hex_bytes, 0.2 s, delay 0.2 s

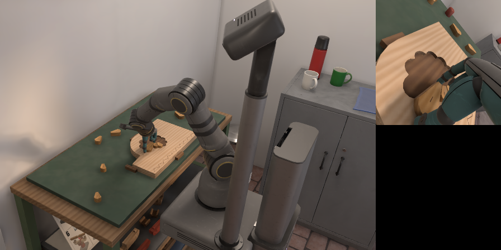R -96 892 1248, -1 100 0, 44 0 90, 41, tips 13 1 105, 12 72 105, 6 38 54. Base. Camera 948, 4 53 85, 100 -7 0

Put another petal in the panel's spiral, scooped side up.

7FE7F27788008008006B780080080080182E8008007F3832800800800
